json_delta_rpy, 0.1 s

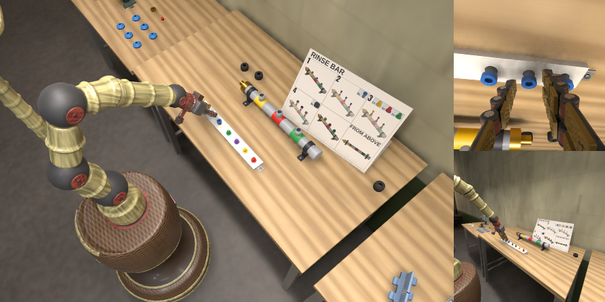R 525 116 49, 48 11 -87, -22 98 0, 36. Base. Camera 163 -658 1208, 23 43 -87, 81 -58 -7

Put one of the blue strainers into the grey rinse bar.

{"arm": {"position": {"x": -0.4, "y": -0.2, "z": -0.6}}}
